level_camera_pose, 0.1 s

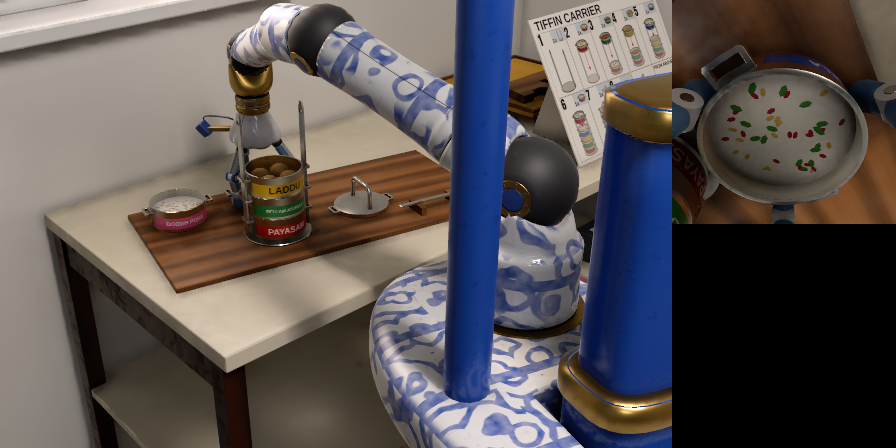R -158 653 1422, -1 100 0, 55 1 83, 92, tips 0 -56 147, 47 26 146, -45 26 147. Camera 1531, -1 46 89, 100 3 0
R460663606499600500555501583092t500500500i500500500m500500500

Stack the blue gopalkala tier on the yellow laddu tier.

R460663605499600500555501583075t500513499i479489498m521489497
